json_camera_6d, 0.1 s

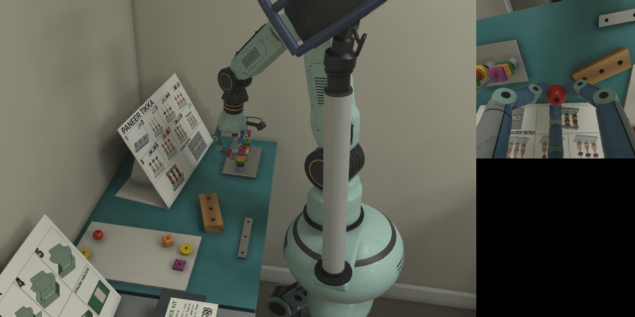R -22 -21 1433, -5 82 57, -74 35 -57, 24, tips 0 -19 146, 17 10 146, -18 10 146. Base. Camera 978, 4 -82 -58
{"arm": {"position": [-0.022, -0.021, 1.433], "rotation": [0.666, 0.454, -0.592, -0.744, 0.350, -0.569], "gripper": 0.024, "thumb": [0.000, -0.019, 0.146], "index": [0.017, 0.010, 0.146], "middle": [-0.018, 0.010, 0.146]}, "base": [0.000, 0.000, 0.000]}

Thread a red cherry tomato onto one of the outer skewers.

{"arm": {"position": [-0.005, -0.058, 1.470], "rotation": [0.716, 0.430, -0.550, -0.697, 0.391, -0.602], "gripper": 0.009, "thumb": [0.000, -0.011, 0.143], "index": [0.007, 0.005, 0.141], "middle": [-0.007, 0.005, 0.141]}, "base": [0.000, 0.000, 0.000]}
